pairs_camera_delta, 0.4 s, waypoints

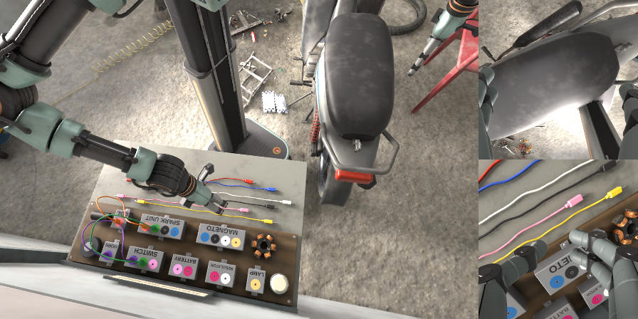R -72 131 753, 39 43 81, 76 34 -55, 23, tips 0 -20 146, 12 20 146, -12 20 146. L 559 -314 758, 9 39 91, -64 72 -24, 126, tips 0 75 145, 12 -74 147, -12 -74 147. Base. Camera 844, -10 -39 -91

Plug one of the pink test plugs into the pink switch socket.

R: position x=+64 y=+9 z=+30 rotation rx=+13.2 ry=+28.4 rz=+4.6 grip=-1 thumb thumb_x=+0 thumb_y=+0 thumb_z=+0 index index_x=+0 index_y=+0 index_z=+0 | L: position x=-1 y=-1 z=+0 rotation rx=+0.0 ry=-0.1 rz=+0.0 | base forward=+0 left=+0 turn_left=+0.0
